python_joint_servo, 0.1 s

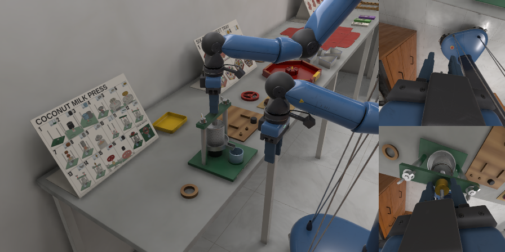R joints -24 33 71 0 -104 20, 579 6 219, 0 0 -100, 7 -100 0, 38. L joints -3 -8 118 0 -110 -20, 380 200 175, 0 0 -100, -40 -92 0, 34. Torso joints 824. Base. Camera 436 1015 788, 19 -82 -54, -98 -19 -6
right.servo_j([-0.419, 0.575, 1.234, -0.004, -1.809, 0.349])
right.gripper.move(0.038)
left.servo_j([-0.055, -0.132, 2.055, -0.004, -1.920, -0.354])
left.gripper.move(0.034)
torso.move(0.824)
base.move(0.000, 0.000, 0.000)

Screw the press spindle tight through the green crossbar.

right.servo_j([-0.420, 0.572, 1.239, -0.003, -1.808, -0.165])
